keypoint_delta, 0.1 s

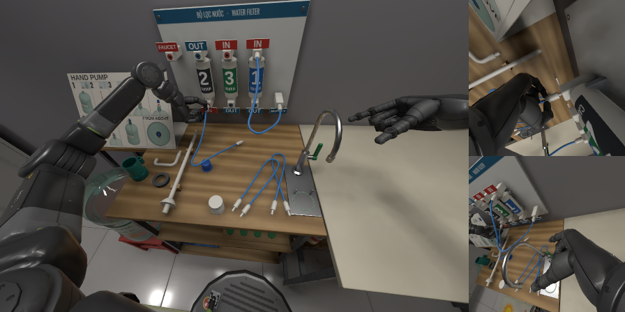R 281 237 278, -85 52 -3, 14 28 95, 72, tips 15 -12 123, 15 106 124, 6 44 74, -10 40 66, -21 39 60. L -115 331 519, 93 31 18, 32 -95 -3, 0, tips 17 -37 106, 19 -60 108, 6 -43 67, -10 -41 59, -21 -40 53. Base. Head 18 39. Camera 482, -4 75 66, 100 6 0

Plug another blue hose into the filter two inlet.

R500500500501501504500499495t500500500i500500500m500500500r500500500l500500500 L501498507500498505500499505t502488493i502513492m500500497r500499498l500499498 B500500500
